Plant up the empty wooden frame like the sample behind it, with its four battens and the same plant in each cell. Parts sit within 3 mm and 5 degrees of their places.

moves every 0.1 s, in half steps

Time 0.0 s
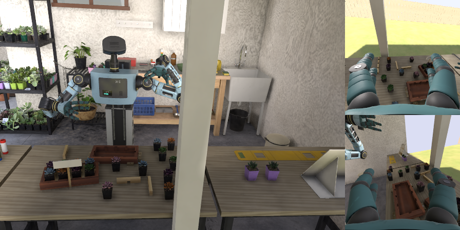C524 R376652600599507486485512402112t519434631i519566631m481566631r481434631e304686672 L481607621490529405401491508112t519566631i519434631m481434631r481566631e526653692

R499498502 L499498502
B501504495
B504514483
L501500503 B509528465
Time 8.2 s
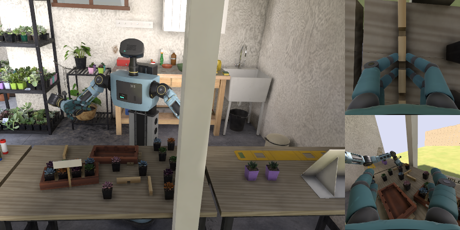C524 R374652598586507450450512414112t519434631i519566631m481566631r481434631e334686692 L535721523506592462401500486009t519512631i519487631m481487631r481512630e533672621

hold
Li500527485
hold
L498494504
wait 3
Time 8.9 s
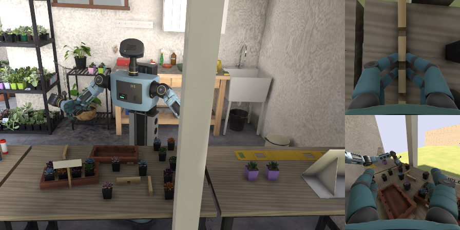C524 R374652599586507450450512414112t519434631i519566631m481566631r481434631e334686692 L535720523506592462401500486009t519512631i519487631m481487631r481512630e533672621

hold
L500480504
L500456504
L500418502
L494390504
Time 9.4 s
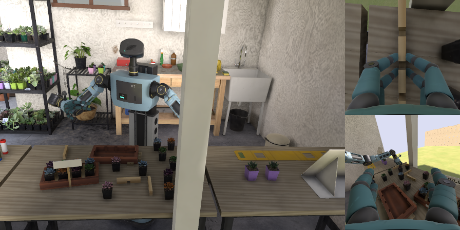C524 R374652598586507450450512414112t519434631i519566631m481566631r481434631e334686692 L535714523506592462401500485009t519512631i519487631m481487631r481512630e534670621

L475376518500506500500e516470495
L450384537500512500500e518480505
L415418559500524500500e521496521
L390456577500534500500e522508533
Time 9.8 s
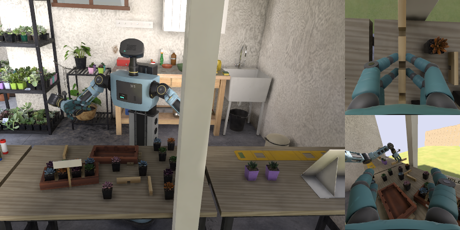C524 R374652598586507450450512414112t519434631i519566631m481566631r481434631e334686692 L528695528504592461400500491009t519512631i519487631m481487631r481512630e538666622

L373484588502546500500e518516537
L367496592502552500500e514518533
L365500594504558500500e508518526
L365502592502562500500e503516518
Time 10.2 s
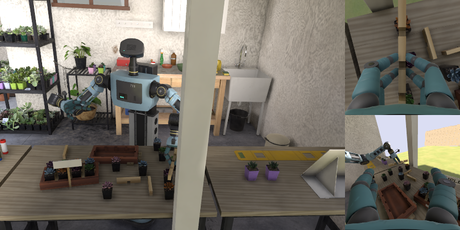C524 R374652599586507450450512414112t519434631i519566631m481566631r481434631e334686692 L506693543494592461402502519009t519512631i519487631m481487631r481512630e541669628

L365500592504566500500e496516508
L365500592504570500500e490516501
L365500592504570500500e483516491
L365500592502572500500e475518483
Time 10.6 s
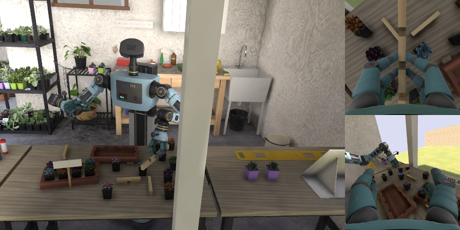C524 R374652599586507450450512414112t519434631i519566631m481566631r481434631e334686692 L486693556483593466414503551009t519512631i519487631m481487631r481512630e540671629

L365500592502572500500e466520476
L365500592502570502500e454524469
L365500592502568502500e442528461
L365498592502566500500e429532456
